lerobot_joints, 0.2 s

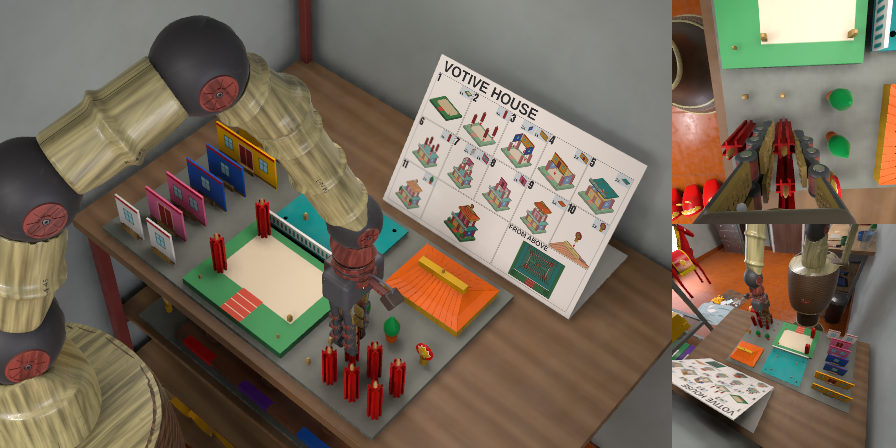R joints 22 18 40 99 0 23 -109, 484 -180 80, 0 0 -100, 100 -6 0, 22. Torso joints 253. Base. Camera -306 -777 1461, 52 41 -75, 62 -78 0
{"j1.pos": 21.8, "j2.pos": 18.1, "j3.pos": 39.6, "j4.pos": 98.6, "j5.pos": 0.3, "j6.pos": 23.5, "j7.pos": -108.6, "grip.pos": 16, "t1.pos": 253.4, "forward.pos": 0.0, "left.pos": 0.0, "turn_left.pos": 0.0}

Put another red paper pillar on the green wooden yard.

{"j1.pos": 21.8, "j2.pos": 16.9, "j3.pos": 39.2, "j4.pos": 99.2, "j5.pos": 0.3, "j6.pos": 24.5, "j7.pos": -108.6, "grip.pos": 14, "t1.pos": 253.4, "forward.pos": 0.3, "left.pos": 0.1, "turn_left.pos": 0.0}
